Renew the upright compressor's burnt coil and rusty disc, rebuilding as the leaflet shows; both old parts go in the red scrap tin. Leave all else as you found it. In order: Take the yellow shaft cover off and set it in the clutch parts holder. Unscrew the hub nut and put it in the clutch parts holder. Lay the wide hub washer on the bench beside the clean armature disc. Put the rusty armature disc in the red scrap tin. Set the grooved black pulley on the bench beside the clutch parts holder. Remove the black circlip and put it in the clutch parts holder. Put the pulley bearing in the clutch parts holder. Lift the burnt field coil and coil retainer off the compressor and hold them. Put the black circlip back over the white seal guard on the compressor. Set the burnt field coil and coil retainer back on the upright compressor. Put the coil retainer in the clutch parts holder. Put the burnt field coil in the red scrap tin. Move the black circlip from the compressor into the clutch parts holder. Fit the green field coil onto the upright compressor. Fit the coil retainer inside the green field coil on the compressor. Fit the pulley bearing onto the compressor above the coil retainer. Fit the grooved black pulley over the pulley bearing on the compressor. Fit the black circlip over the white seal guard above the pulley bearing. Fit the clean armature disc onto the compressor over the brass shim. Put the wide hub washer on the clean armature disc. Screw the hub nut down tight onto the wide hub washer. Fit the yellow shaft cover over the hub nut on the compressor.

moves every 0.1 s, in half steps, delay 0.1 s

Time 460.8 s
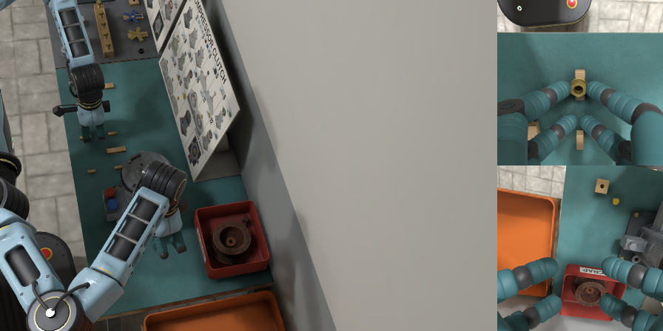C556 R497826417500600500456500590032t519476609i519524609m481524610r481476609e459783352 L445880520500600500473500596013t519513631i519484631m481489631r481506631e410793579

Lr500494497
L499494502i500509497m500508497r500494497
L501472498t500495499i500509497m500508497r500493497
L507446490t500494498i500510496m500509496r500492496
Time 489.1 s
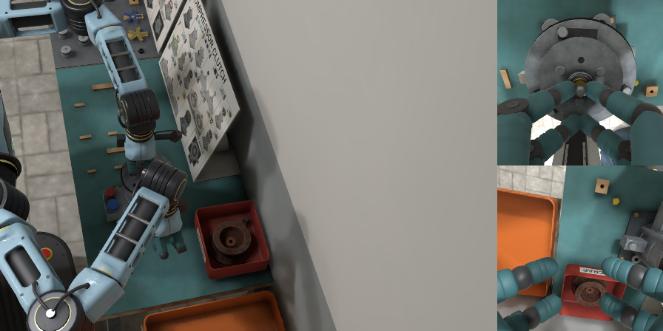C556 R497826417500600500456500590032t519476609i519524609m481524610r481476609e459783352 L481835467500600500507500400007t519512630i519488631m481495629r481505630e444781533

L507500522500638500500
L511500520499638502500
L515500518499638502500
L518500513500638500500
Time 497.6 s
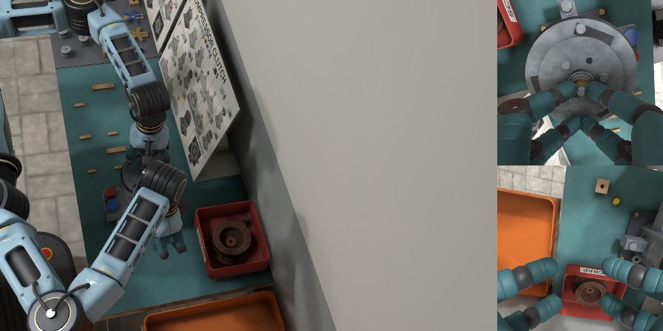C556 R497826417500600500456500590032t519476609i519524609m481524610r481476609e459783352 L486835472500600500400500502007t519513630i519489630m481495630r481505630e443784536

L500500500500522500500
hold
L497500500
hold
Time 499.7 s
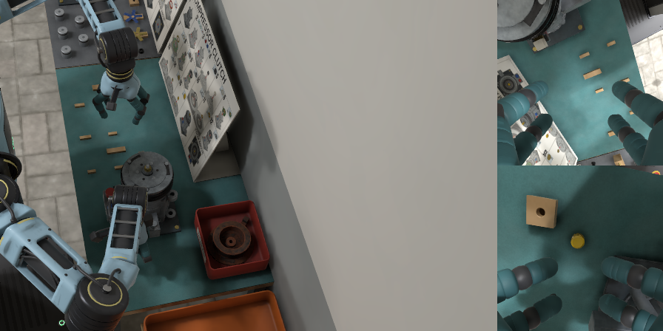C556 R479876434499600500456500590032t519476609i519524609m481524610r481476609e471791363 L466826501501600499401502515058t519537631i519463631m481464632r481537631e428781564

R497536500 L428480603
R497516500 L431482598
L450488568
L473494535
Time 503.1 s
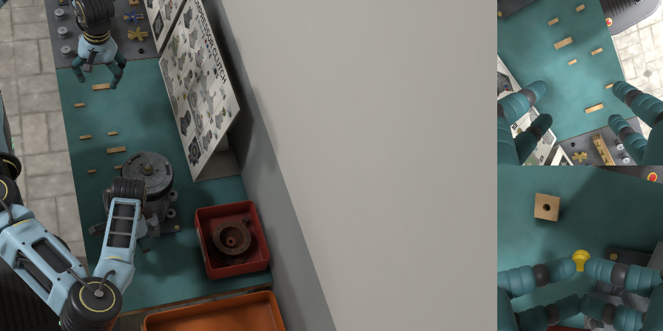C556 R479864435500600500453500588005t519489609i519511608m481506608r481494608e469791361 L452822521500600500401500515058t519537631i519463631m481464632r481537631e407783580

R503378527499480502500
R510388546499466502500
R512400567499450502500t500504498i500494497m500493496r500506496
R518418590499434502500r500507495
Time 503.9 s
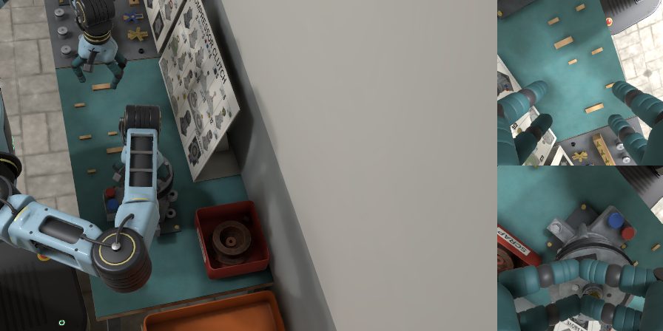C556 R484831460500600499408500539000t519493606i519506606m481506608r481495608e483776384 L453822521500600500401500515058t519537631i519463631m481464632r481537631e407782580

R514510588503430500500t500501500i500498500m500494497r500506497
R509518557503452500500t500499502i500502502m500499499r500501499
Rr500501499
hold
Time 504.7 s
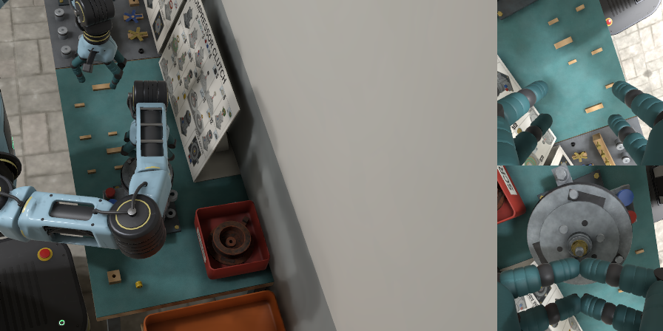C556 R486833472500600500400500507000t519493608i519506607m481506609r481494609e486776396 L452822521500600500401500515058t519537631i519463631m481464632r481537631e407782580

R502498487500482500500t500501499i500497498m500496496r500504496
R507496466500452500500t500494500i500505500m500505499r500494499
R511498449500424500500t500486502i500514502m500516501r500484501
R514502441500410500500t500485502i500516503m500519502r500481502
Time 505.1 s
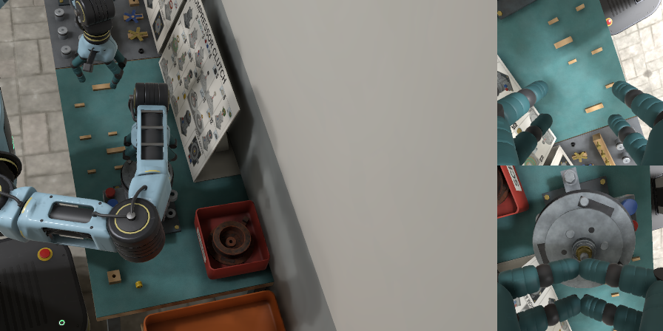C556 R487832468500600500401500483005t519488608i519510607m481510608r481490608e485777391 L452822521500600500401500515058t519537631i519463631m481464632r481537631e406782580

R516506443500406500500i500513502m500514501
R514508444500406500500r500493500
R512510448498404499500i500503500m500502500r500498500
R509512448498404499500
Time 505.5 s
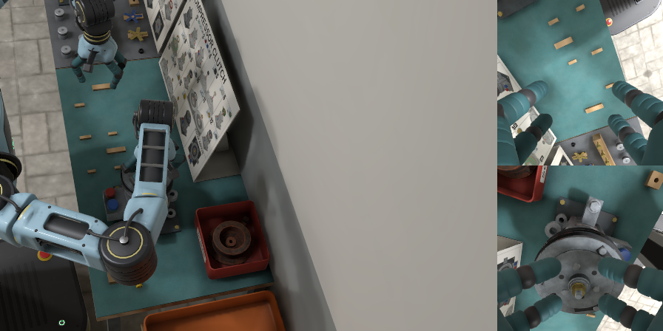C556 R490833460500600501422500438028t519478609i519522609m481524609r481476609e483779384 L452822521500600500401500515058t519537631i519463631m481464632r481537631e406782580

R508514450498404499500m500499500r500501500e481508460
R507514451500406500500
R506516453500406500500
R504518452498406499500
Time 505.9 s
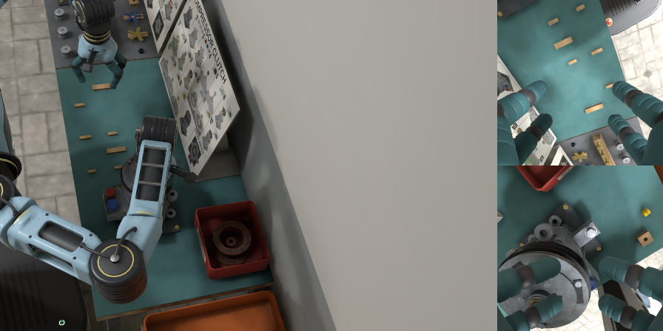C556 R492836451500600501469501405028t519478609i519522609m481523609r481477609e480781376 L452822521500600500401500515058t519537631i519463631m481464632r481537631e406782580

R502522452498406499500m500499500r500501500
R499526453498404499500
R496530453500404500500
R494536452500404500500
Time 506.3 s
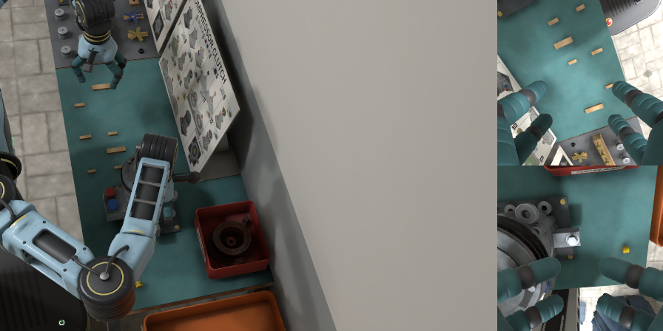C556 R493840443500600500526500404028t519478609i519522609m481522609r481478609e476784369 L452822521500600500401500515058t519537631i519463631m481464632r481537631e406782580

R493548451500406500500
R491564450500406500500
R489580449498406499500
R486594446498406499500
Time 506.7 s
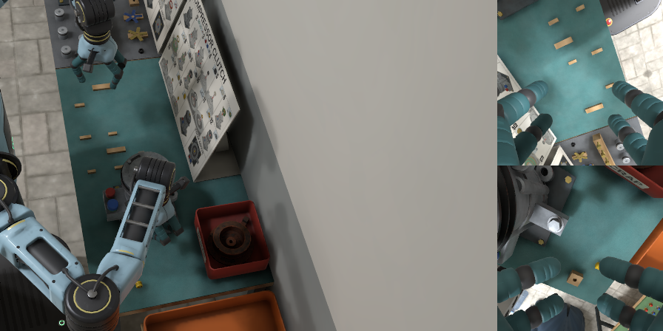C556 R492850434500600501575501434028t519478609i519522609m481522609r481478609e470788362 L452822521500600500401500515058t519537631i519463631m481464632r481537631e406782580

R484600445500406500500
R484604443500404500500
R485604441500404500500
R485604438500404500500
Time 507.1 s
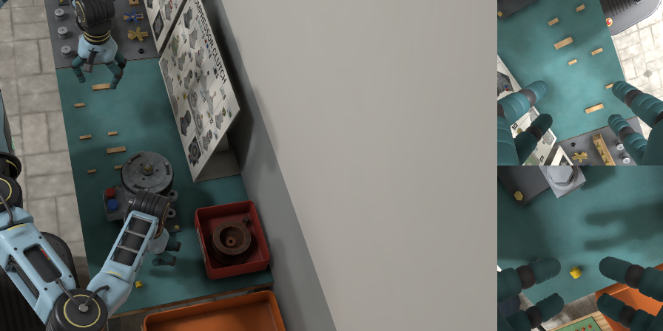C556 R490868424499600500599501486028t519478609i519522609m481522609r481478609e464792356 L452822521500600500401500515058t519537631i519463631m481464632r481537631e406782580

R488584448500422500500
R490548469501454498500
R495518487500482497500
hold
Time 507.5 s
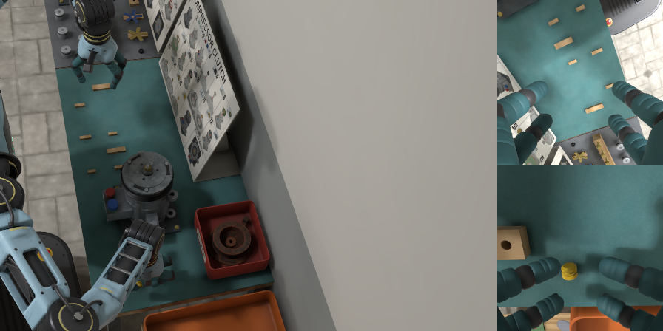C556 R488881416500600500596500528028t519478609i519522609m481522609r481478609e459795352 L452822521500600500401500515058t519537631i519463631m481464632r481537631e407782580

hold
R499498502
R491498509506498502500
R478498524517492504500
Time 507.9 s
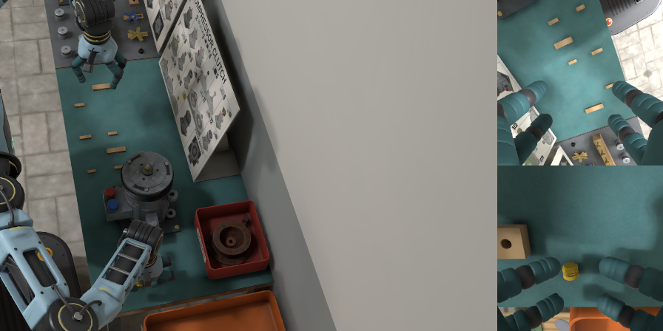C556 R488881416500600500596500528028t519478609i519522609m481522609r481478609e459795353 L452822521500600500401500515058t519537631i519463631m481464632r481537631e407782580

R472508529520490507500
R478526521515492506500
R487534508e513500506
Re510500507
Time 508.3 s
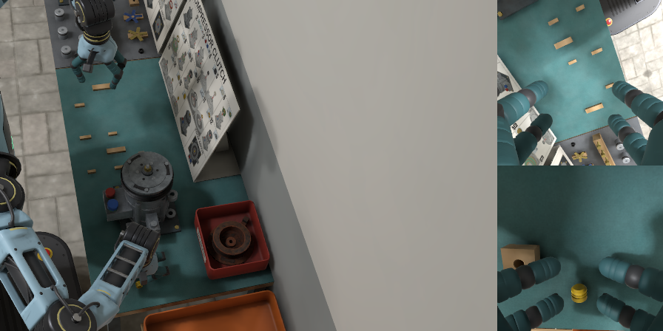C556 R484884420496599509595501533028t519478609i519522609m481522609r481478609e458795352 L452822521500600500401500515058t519537631i519463631m481464632r481537631e407782580

R500508500
hold
hold
hold
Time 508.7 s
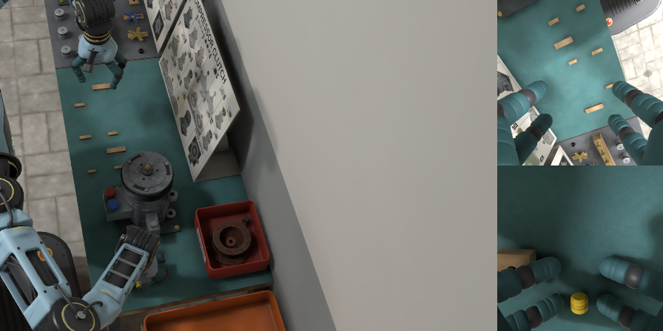C556 R484886420496599510595500533028t519478609i519522609m481522609r481478609e460795353 L452822521500600500401500515058t519537631i519463631m481464632r481537631e407783580

Rt500505500i500495500m500495500r500505500
hold
Rt500505500i500495500m500495500r500505500
Rt500505500i500495500m500495500r500505500
Rt500505500i500495500m500495500r500505500
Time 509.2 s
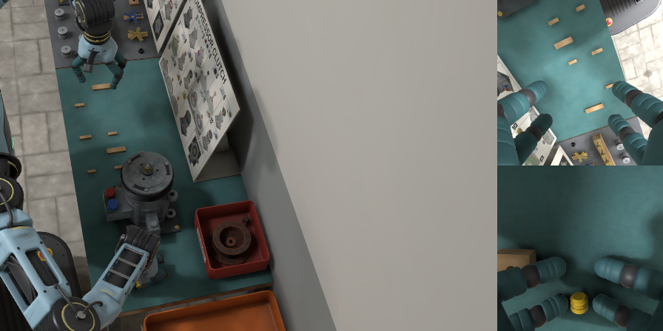C556 R484886420496599510595500533019t519482609i519518609m481518609r481482609e460795353 L452822521500600500401500515058t519537631i519463631m481464632r481537631e407783580

Rt500505500i500495500m500495500r500505500
Rt500505500i500495500m500495500r500505500
Rt500505500i500495500m500501500r500499500
Rt500505500i500495500m500501500r500499500
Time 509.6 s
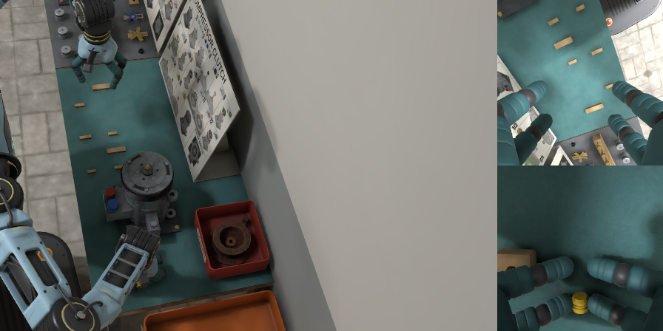C556 R484886420496599510595500533008t519488609i519513609m481514609r481486610e460795353 L452822521500600500401500515058t519537631i519463631m481464632r481537631e407783580

Rt500505500i500495500r500499499
Rt500505499i500495500
Rt500500499i500500499m500499499r500501499
R497498500t500501498i500498498m500496498r500504498
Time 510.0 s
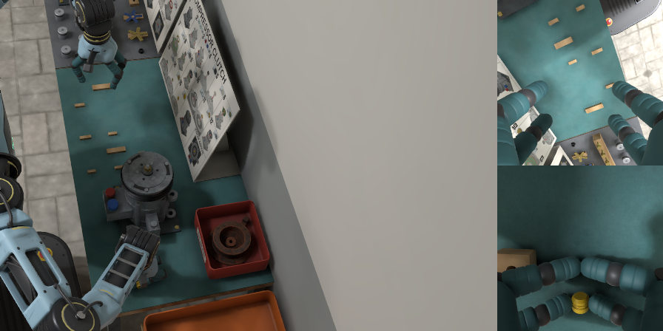C556 R484886420496599510595500533000t519494609i519508609m481515610r481485609e460795353 L452822521500600500401500515058t519537631i519463631m481464632r481537631e407783580

R497494500t500500499i500499498m500497498
R498490499t500502499i500497498m500496498r500504498
R498484499t500501499
R497478500i500499499m500498498r500502499
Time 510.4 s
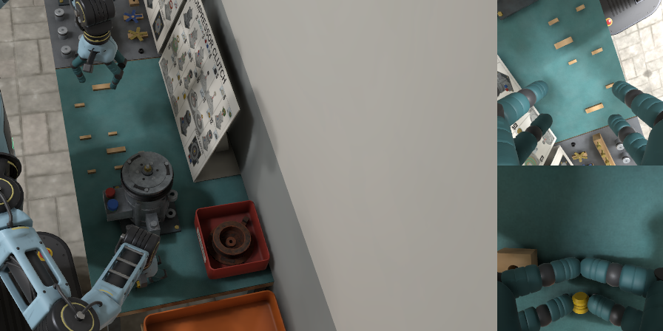C556 R484885420496599510595500533000t519494608i519507608m481514609r481487609e459795353 L452822521500600500401500515058t519537631i519463631m481464632r481537631e407783580

R497468500m500498499
R497470500
R497480500
hold
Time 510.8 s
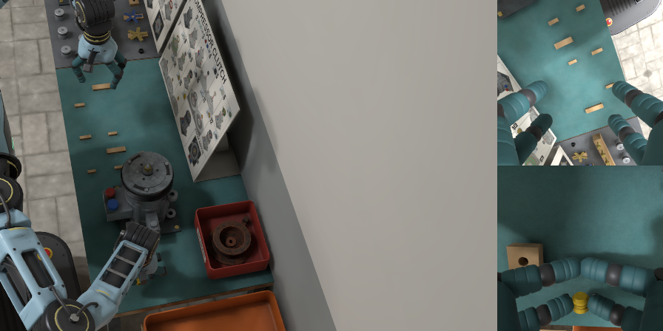C556 R484880420496599510595500533000t519494608i519507608m481514609r481487609e457794351 L452822521500600500401500515058t519537631i519463631m481464632r481537631e407783580

hold
R500498500
hold
hold
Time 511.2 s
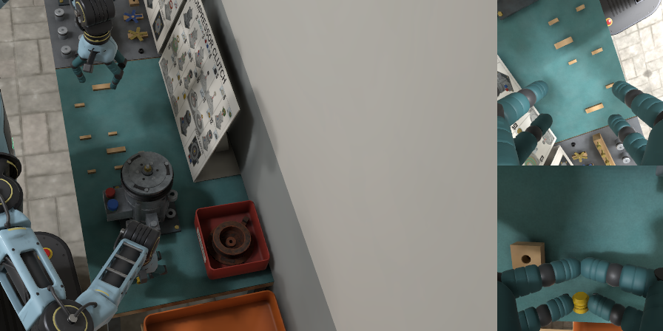C556 R484880420496599510594500533000t519494608i519507608m481514609r481487609e457794351 L452822521500600500401500515058t519537631i519463631m481464632r481537631e407783580

Re497506500
hold
R497500500e494512498
Re491516499
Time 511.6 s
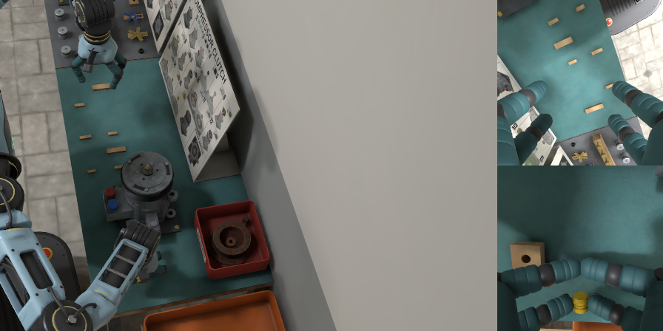C556 R484880420496599510594500533000t519494608i519507608m481514609r481487609e457794351 L452822521500600500401500515058t519537631i519463631m481464632r481537631e407783580

Re490522498
hold
Re491518499
hold
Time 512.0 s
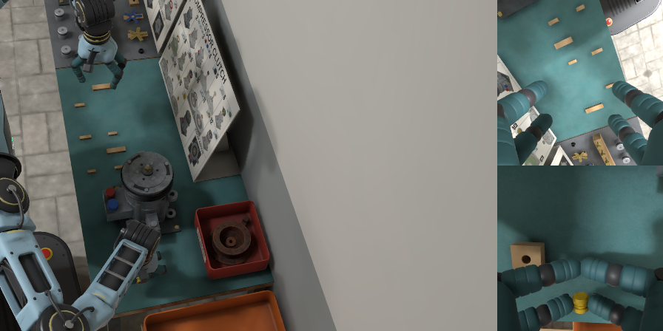C556 R484880420496599510594500533000t519494608i519507608m481514609r481487609e455798350 L452822521500600500401500515058t519537631i519463631m481464632r481537631e407783580

Re490522498
Re490522498
Re485530497
Re484532499
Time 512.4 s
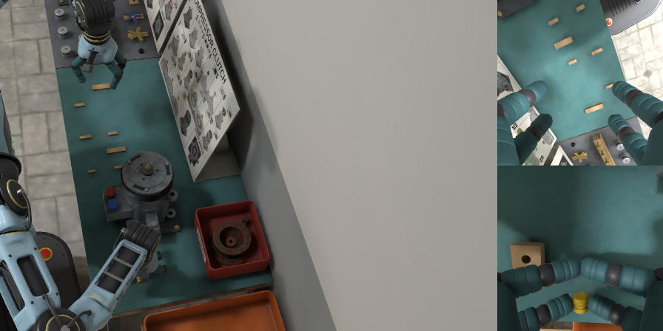C556 R484880420496599510594501533000t519494608i519507608m481514609r481487609e454800350 L452822521500600500401500515058t519537631i519463631m481464632r481537631e407783580

Re481536499
Re477544501
Re471556504
Re463572508
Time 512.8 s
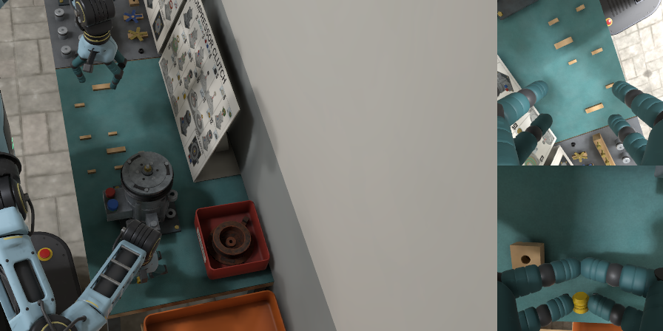C556 R484880420496599510594501533000t519494608i519507608m481514609r481487609e450808350 L452822521500600500401500515058t519537631i519463631m481464632r481537631e407782580

R500498500501502498500e456580514
R504498505510508502500e462560510
R510496510521516505500
R515496513527520507500
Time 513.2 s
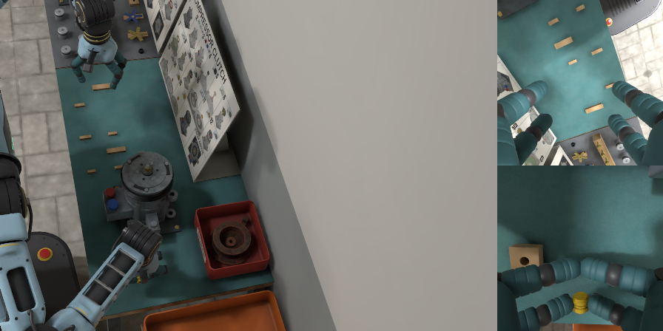C556 R485879421495599516596500529000t519494608i519507608m481514609r481487609e443819351 L452822521500600500401500515058t519537631i519463631m481464632r481537631e407783580

R517494514530520506500
R518494513530520506500
R518494513531520505500
R517494514532522503500
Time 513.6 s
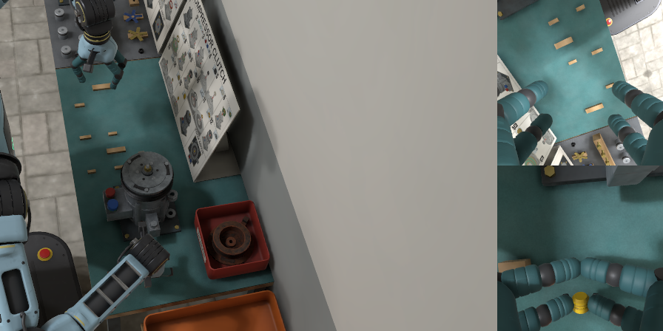C556 R488879424493595532598501518000t519494608i519507608m481514609r481487609e440819350 L452822521500600500401500515058t519537631i519463631m481464632r481537631e407783580

R518494513532522503500
R516494511533522501500
R516496511532520500500e460534511
R516496511532520500500
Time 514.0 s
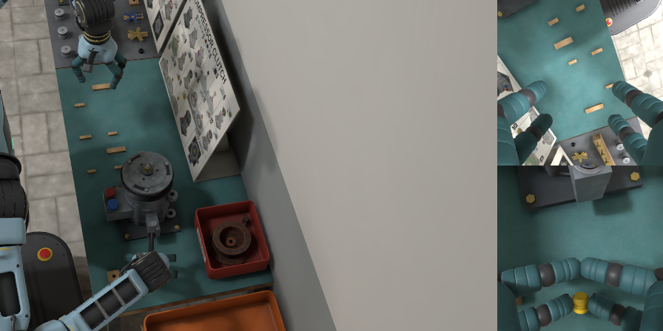C556 R492878426497586551600500505000t519494608i519507608m481514609r481487609e435823350 L452822521500600500401500515058t519537631i519463631m481464632r481537631e407783580

R516496511530522499500
R518494510531522497500
R518496510532522496500
R518494510532522496500
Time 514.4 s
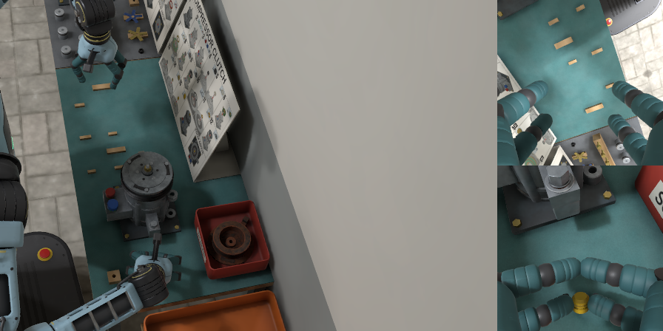C556 R496877429506573568600500491000t519494608i519507608m481514609r481487609e426830354 L452822521500600500401500515058t519537631i519463631m481464632r481537631e407783580

R516496509531522495500
R514496508529522493500
R516496509530520492500
R516496509531520490500e456542545
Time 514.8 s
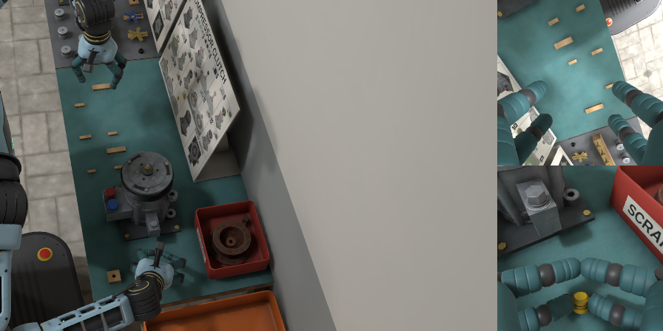C556 R499876431517559579598500478000t519494608i519507608m481514609r481487609e419835358 L452822521500600500401500515058t519537631i519463631m481464632r481537631e407783580

R515498510531522490500e456544550
R513500509528520491500e460540547
R511504508526518491500
R508514506519514494500
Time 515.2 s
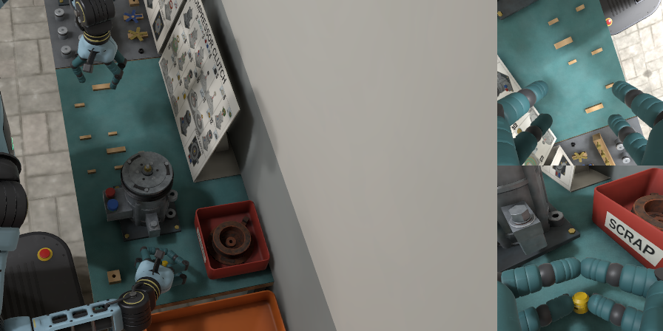C556 R502875432529545585595500468000t519494608i519507608m481514609r481487609e413841364 L452822521500600500401500515058t519537631i519463631m481464632r481537631e407783580

R505520503513510495500
R502518501
hold
hold
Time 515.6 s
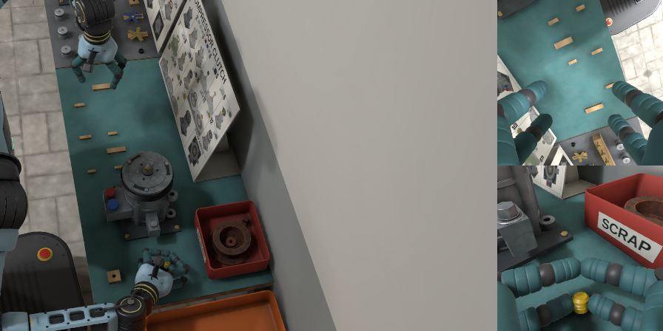C556 R503878433534537586593500463000t519494608i519507608m481514609r481487609e410845369 L452822521500600500401500515058t519537631i519463631m481464632r481537631e407783580

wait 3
R497502500t500498500i500501500m500499499r500500499
R498506499t500491501i500508501m500504500r500495500
Rt500486501i500515501m500509500r500491500
R498502499500498500500t500484501i500515501m500510500r500490501
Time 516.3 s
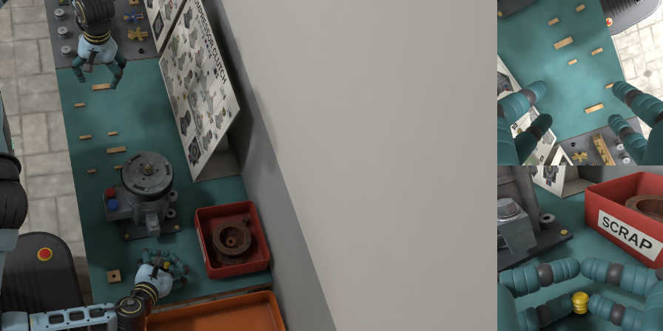C556 R503879433535537586593500463001t519491608i519509608m481515609r481486609e410845370 L452822521500600500401500515058t519537631i519463631m481464632r481537631e407783580

Rm500507500
R497500500500500500500
hold
hold
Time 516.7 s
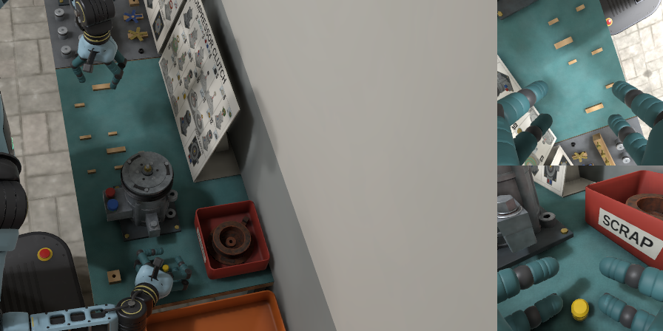C556 R503879433534537586593500463031t519476609i519523609m481524609r481477609e411845370 L452822521500600500401500515058t519537631i519463631m481464632r481537631e407783580

hold
R498496499
R498488499
R498478499
R499468502
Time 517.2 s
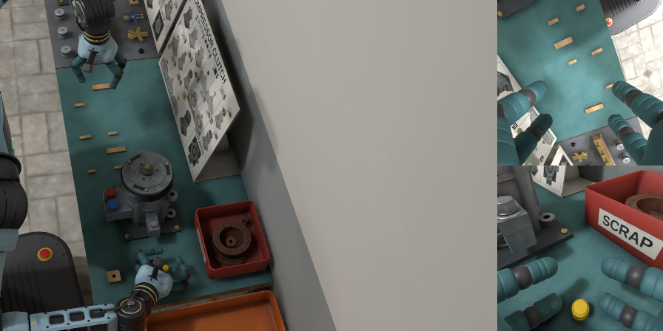C556 R503878432534537586593500463032t519475609i519524609m481524609r481476609e410844369 L452822521500600500401500515058t519537631i519463631m481464632r481537631e407783580

R499464502
R497472500
hold
hold
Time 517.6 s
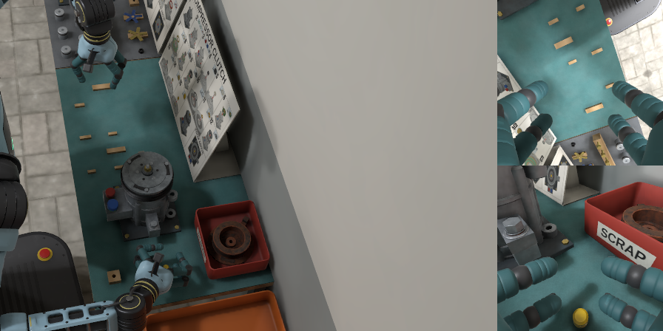C556 R503873433534538586593500463032t519475609i519524609m481524609r481476609e410843368 L452822521500600500401500515058t519537631i519463631m481464632r481537631e407783580

hold
hold
R498502496491504503500
R496506495480508508500
R494506491472510512500
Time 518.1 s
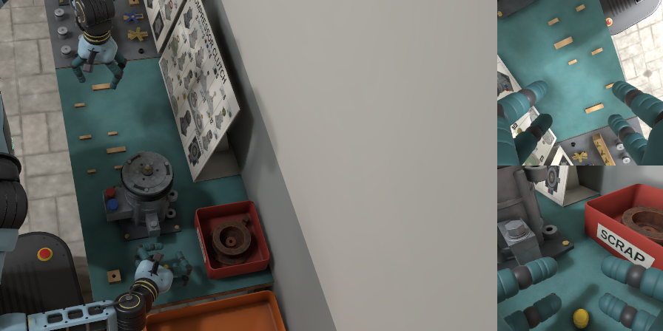C556 R503873432535539585593500462032t519475609i519524609m481524609r481476609e410843367 L452822521500600500401500515058t519537631i519463631m481464632r481537631e407783580

R494506491471510514500
R494508491471510514500
R493508493471510514500
R493508493471510514500
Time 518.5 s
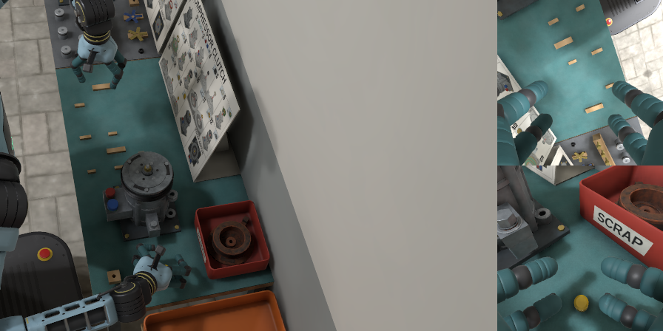C556 R502875430536557574590500456032t519475609i519524609m481524609r481476609e412837360 L452822521500600500401500515058t519537631i519463631m481464632r481537631e407783580

R493506493471510517500
R493506493471510517500
R493506493471510517500
R493506493471510517500
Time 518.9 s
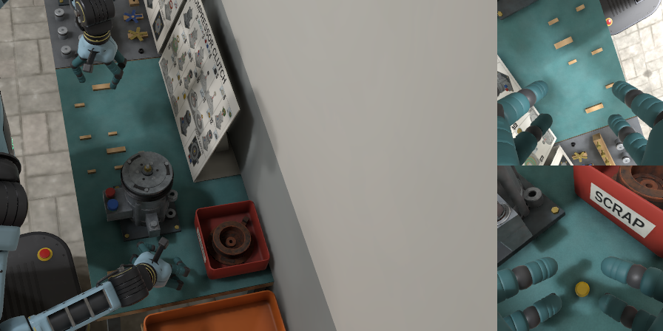C556 R501877429534571562587501451032t519475609i519524609m481524609r481476609e415835358 L452822521500600500401500515058t519537631i519463631m481464632r481537631e407783580

R494504491471510517500e536500501
R493504493473510518500
R495506494473510518500
R495506494473510518500
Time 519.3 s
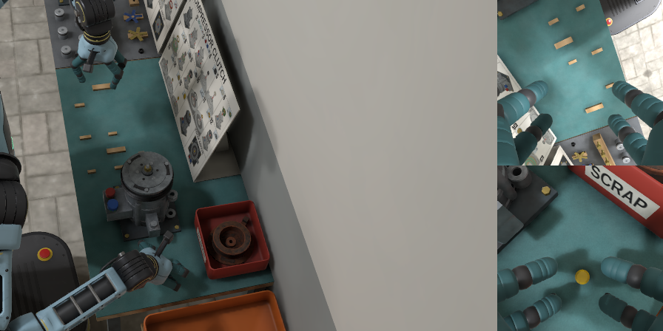C556 R500879427529585545584500445032t519475609i519524609m481524609r481476609e423835358 L452822521500600500401500515058t519537631i519463631m481464632r481537631e407782580

R495506494473510518500
R495504494475512519500
R495504494475512519500
R493504495475510522500
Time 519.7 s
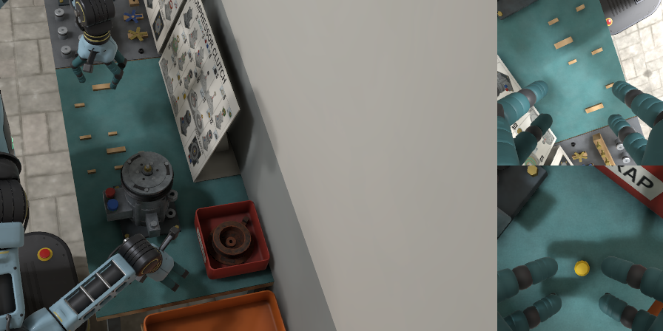C556 R499880426523592531580500440032t519475609i519524609m481524609r481476609e430835359 L452822521500600500401500515058t519537631i519463631m481464632r481537631e407782580

R493506495475510522500
R493506495475510522500
R493504495475510522500
R495504497475510522500
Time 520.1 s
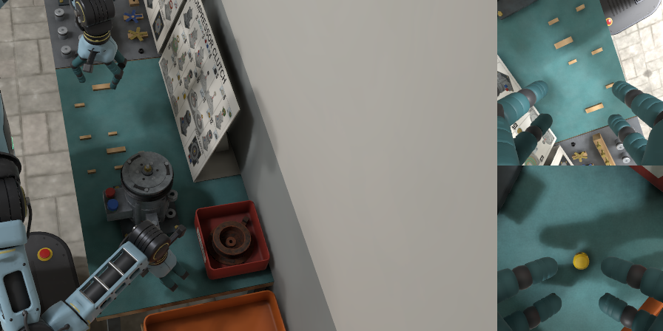C556 R498881425512598515576500435032t519475609i519524609m481524609r481476609e439836362 L452822521500600500401500515058t519537631i519463631m481464632r481537631e407782580

R495504497478508521500
R497502498485506514500
hold
hold
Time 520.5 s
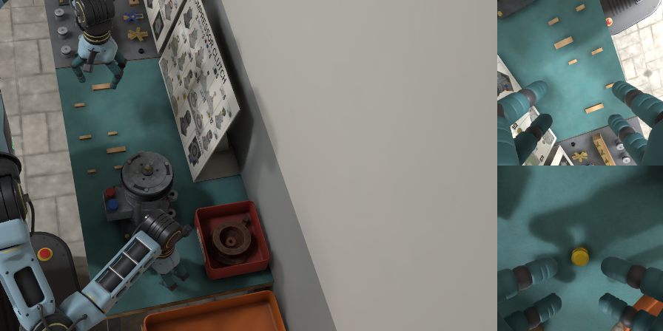C556 R498882424501600501572500431032t519475609i519524609m481524609r481476609e446837367 L453822521500600500401500515058t519537631i519463631m481464632r481537631e407782580

hold
R498510499t500505500i500495500m500495500r500505500
R498520499
R497518498t500505500i500495500m500495500r500505500
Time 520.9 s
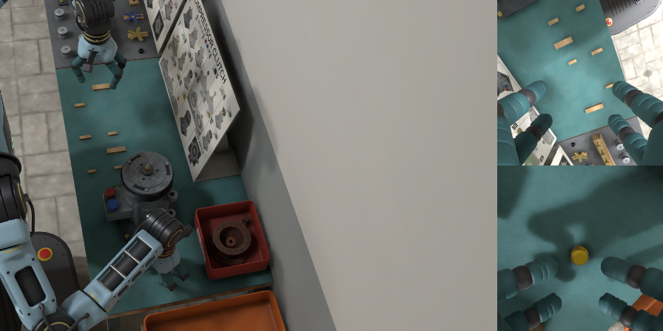C556 R498883424500600500572500431031t519476609i519523609m481523609r481476609e446837368 L452822521500600500401500515058t519537631i519463631m481464632r481537631e407782580

R497510498t500505500i500495500m500495500r500505500
R497502500t500505500i500495500m500495500r500505500
Rt500505500i500495500m500495500r500505500
Rt500505500i500495500m500495500r500505500
